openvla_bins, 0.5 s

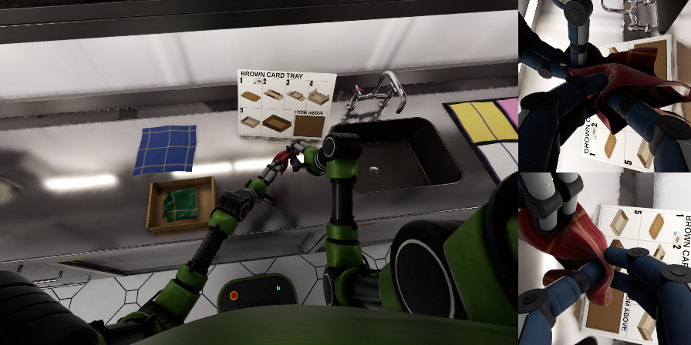R 113 -69 812, -50 -30 81, -19 -88 -44, 0, tips 0 -7 143, 12 8 146, -12 8 145. L 66 -19 827, 63 -68 38, -2 48 88, 0, tips 0 8 147, 12 -5 148, -12 -7 148. Base. Camera 928, 0 -48 -88

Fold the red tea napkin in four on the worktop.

125 133 150 120 157 147 0 128 128 128 128 128 128 128 128 128 115 122 143 109 130 169 0 128 128 128 128 128 128 128 128 128 128 128 128
